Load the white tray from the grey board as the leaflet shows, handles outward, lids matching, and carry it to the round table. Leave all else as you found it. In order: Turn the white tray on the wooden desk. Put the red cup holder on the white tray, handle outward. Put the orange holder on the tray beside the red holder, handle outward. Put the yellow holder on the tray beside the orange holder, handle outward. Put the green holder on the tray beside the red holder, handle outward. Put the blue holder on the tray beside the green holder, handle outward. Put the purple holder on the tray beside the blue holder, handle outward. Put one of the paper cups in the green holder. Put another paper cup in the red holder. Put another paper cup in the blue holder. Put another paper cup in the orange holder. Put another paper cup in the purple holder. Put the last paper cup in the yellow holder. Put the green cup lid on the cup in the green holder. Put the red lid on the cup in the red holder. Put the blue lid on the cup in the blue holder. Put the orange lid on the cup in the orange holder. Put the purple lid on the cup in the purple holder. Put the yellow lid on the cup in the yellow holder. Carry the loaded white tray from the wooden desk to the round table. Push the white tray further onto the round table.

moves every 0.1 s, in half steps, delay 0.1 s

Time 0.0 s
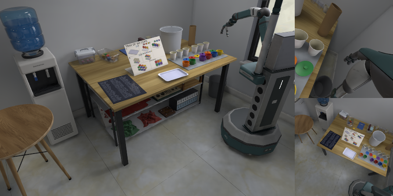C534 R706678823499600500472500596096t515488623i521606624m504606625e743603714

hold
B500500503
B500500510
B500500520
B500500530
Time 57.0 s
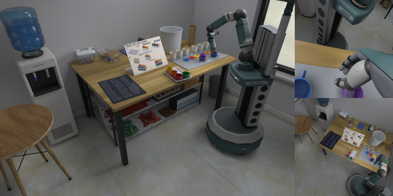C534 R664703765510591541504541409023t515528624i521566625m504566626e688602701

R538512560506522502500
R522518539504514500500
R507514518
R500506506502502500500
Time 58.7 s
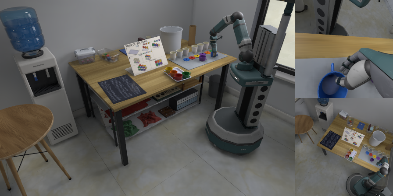C534 R672718777516589543490544411016t515532624i521563625m504563625e687609712

Rt500505499i500498500m500498500
Rt499499501i500499501m500497501
R500502500t499501501m500496500
Ri500497500m500496500
Rt500502501i500496500m500495500
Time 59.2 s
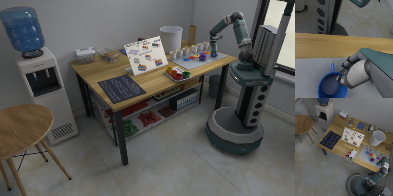C534 R672718777516589543490544411008t515536624i521559625m504559625e687609712

Rt500504500i500496500m500496500
Rt500505500i500496500m500495500
Rt500505500i500496500m500495500
Rt500501500i500496500
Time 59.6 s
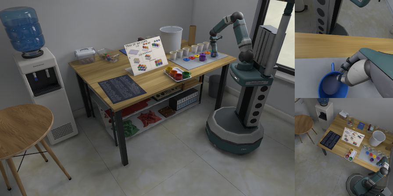C534 R672718777516589543490544411001t515539625i521555625m504554625e687609712

Rt500504498i500498499m500500499
Rt501510496i499495497m500499498
Rt502516493i499493496m500497497
Ri499492497
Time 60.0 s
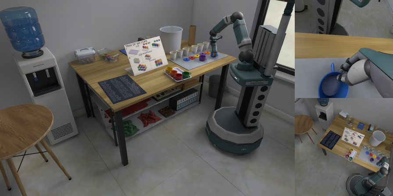C534 R672718777516589543490544411000t515541624i521554625m504553625e687609712

R500496500t502513495
R500478500i500491496
R500454498m501496498
R498428496500498500500
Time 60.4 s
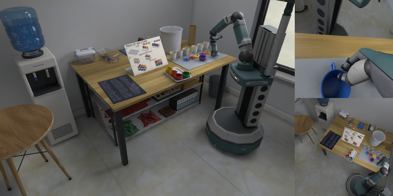C534 R672715777516589542490544411000t515542623i521554625m504553624e688607710

R489412491500496500500
R462422464496484500500
R434446434494470498500
R415474415492462499500
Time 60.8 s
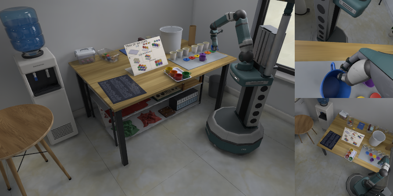C534 R666699771512590542498543410000t515542623i522553624m505553624e688601700

R408492410490456497500
R406500410490454497500
R406502408490452497500
R408502408490452497500
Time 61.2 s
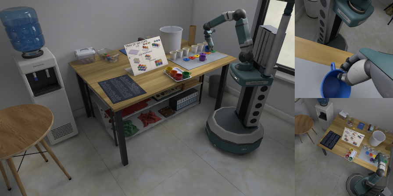C534 R648697754502592539524538411000t515542623i522553624m505553624e684600693

R410502411490452497500
R408502412490452495500
R408500414490452495500
R406502414490452495500
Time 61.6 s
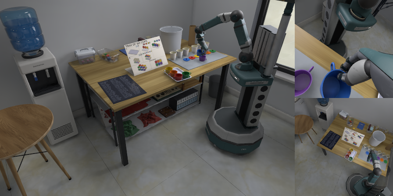C534 R627697733493594532555530422000t515542623i522553624m505553624e675601687

R406502414492454497500
R404502412492456495500
R404502412492458495500
R402502414492458495500
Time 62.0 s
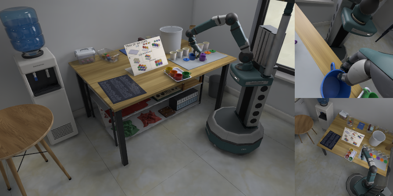C534 R603697709488597521582522447000t515542623i522553624m505553624e659607681

R405504416492460495500
R413514423494468494500
R428524438494474494500
R454536463496484496500
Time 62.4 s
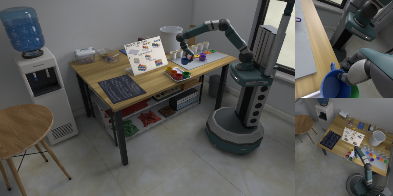C534 R586697693488598514593516467000t515542623i522553624m505553624e648615676

R479544485498492500500
R494530496
hold
hold
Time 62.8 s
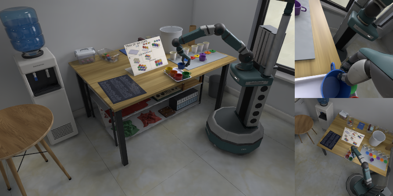C534 R579705687489599511596514474000t515542623i522553624m505553624e641621674

hold
hold
R498522500500500502500
R498546500500500506500
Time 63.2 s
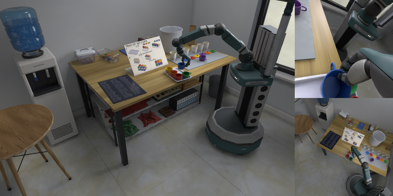C534 R580705687488599511596514474000t515542623i522553624m505553624e641621674

R498556498500500506500
R498552498500500506500
R498542498
R500532500t501509497i499494498
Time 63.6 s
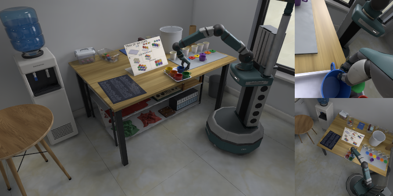C534 R579715687485598512595518475000t515542623i522553624m505553624e639623674

R500518500t500503499i500498499m500499499
Rt500499500i500501500m500501500
Rt500497500i500503500m500504500
Rt500495500i500505500m500505500
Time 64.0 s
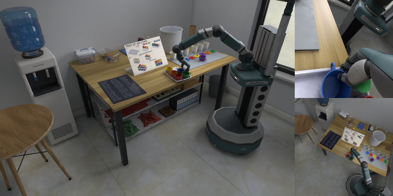C534 R579720687484598512595518475000t515541624i522554625m505554625e638624674

Rt500491500i500509500m500509500
Ri500506501m500507501
Rt500494501
Ri499501501
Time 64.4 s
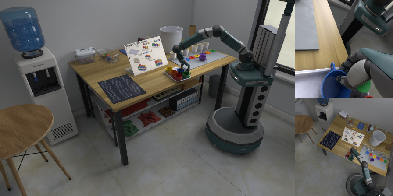C534 R579720687484598512595519475013t515533624i522562625m505562625e638624674

Rm499500500
hold
hold
R500478500
R502454502
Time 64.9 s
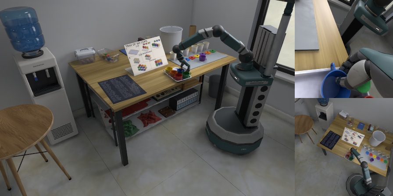C534 R579720687484598512595518475017t515531625i521563626m504563625e638624674

R504430504500502502500
R513420513502508502500t500499500i500501500m500501500
R541442544506524508500
R571472578511540513500
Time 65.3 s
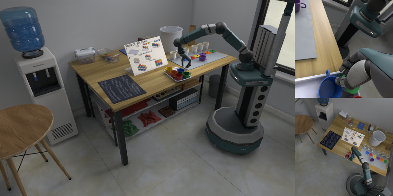C534 R583704691482597516592522468019t515530625i521564626m504564625e647615675

R586490593513550517500
R588498595515554517500t500499500i500501500m500501500
R588500591515556515500
R588500591515556513500t500499500i500501500
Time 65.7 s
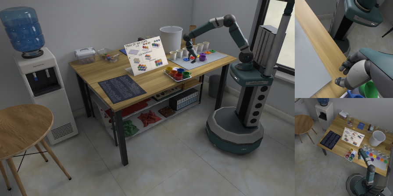C534 R599703710479593531573536442020t515529625i521564626m504564625e660606680

R586500591515558515500
R584502591515560515500t500499500i500501500m500501500
R582502591515560513500
R580502589513560513500t500499500
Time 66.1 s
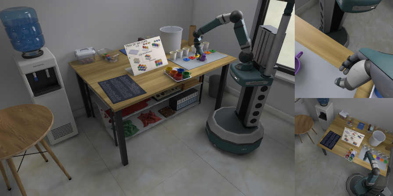C534 R621703735488585551533551421022t515528625i521565626m504565625e677599685

R571502582513556511500
R561504570511548509500
R541510552508534507500
R526516532506520506500
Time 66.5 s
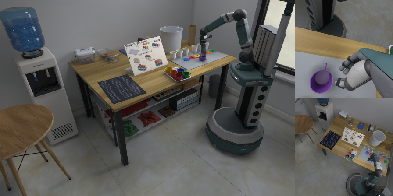C534 R635704750501581559500559419023t515528625i521566626m504566625e682598688

R513512515502510502500
R504506506
hold
hold
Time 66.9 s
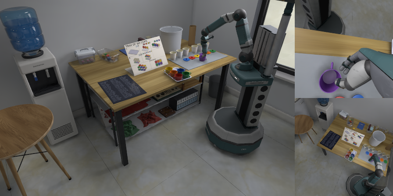C534 R637706752503580560496560420023t515528625i521566626m504566625e682599689

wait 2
R500520500
R500540502t500501500
R500548502
R502546500i500499500
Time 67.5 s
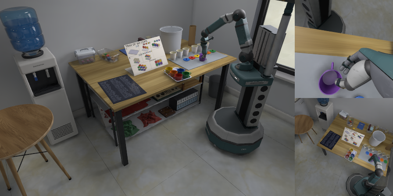C534 R636711753503580560496560420023t515528625i521566626m504566625e680600692

R502536500t501505499i500496499m500498500
R500526500t500502500i500497500m500497500
Rt501506499i500496499m500498500
Rt500499500i500501500
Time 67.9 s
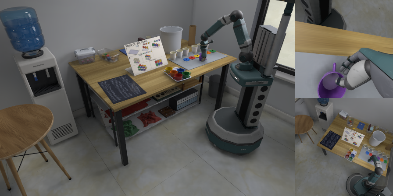C534 R637718753503580560496560420018t515531624i521563625m504564625e678602694

R500500500t500499500i500501500
Ri500501500
Rt500503500i500496500m500495500
Rt500504500
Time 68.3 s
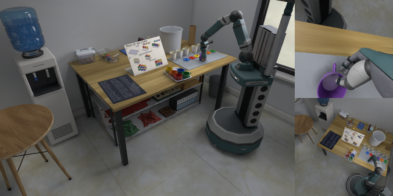C534 R637718753503580560496560420016t515531624i521562625m504563625e678602694

R500502500t500504500i500496500m500495500
Rt500504500i500496500m500495500
Rt500504500i500496500m500495500
Ri500496500m500495500
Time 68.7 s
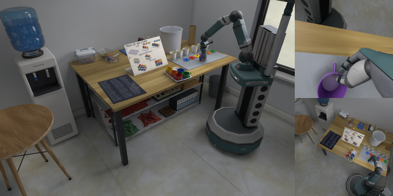C534 R637719753503580560496560420007t515535624i521558625m504557625e678602695

Rt500504500i500495500m500495500
Rt500499500i500495500
Rt500502499i500498499m501499499
Rt500508497i500496497m501498498
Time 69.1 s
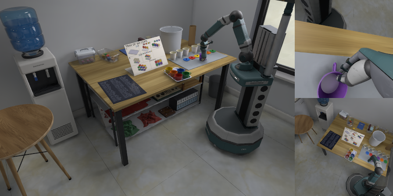C534 R637719753503580560496560420001t515537625i521554626m504552626e678602695

Rt501516495i499494497m501497498
Rt501515495i499493497m500496498
R500496500i499492497
R500478500i499490496m500495498
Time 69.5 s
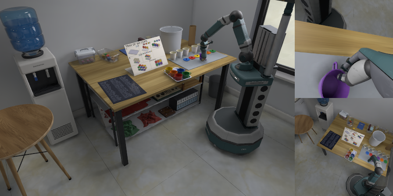C534 R637719753503580560496560420000t516541623i521554625m504552625e678602695

R500454500
R500428498500502500500
R496412498500508500500
R481424491498530498500
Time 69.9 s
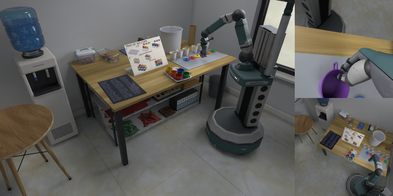C534 R636704752505580560494560420000t515541623i520554625m504552625e683598689

R467446484496554496500
R457474481496566492500
R459492481498570492500
R459500481498572492500
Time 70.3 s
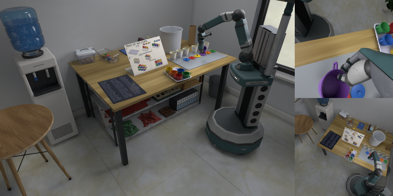C534 R629697748534580549462559429000t515541623i520554625m504552625e678600689

R461502480499572490500
R461502482499572490500
R463502484501572490500
R463502484503572490500
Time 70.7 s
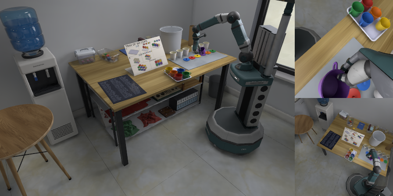C534 R622697743560577523435563457000t515541623i520554625m504552625e670605693

R465502486503572490500
R467502486503570488500
R469502486503566488500
R481500491504542494500
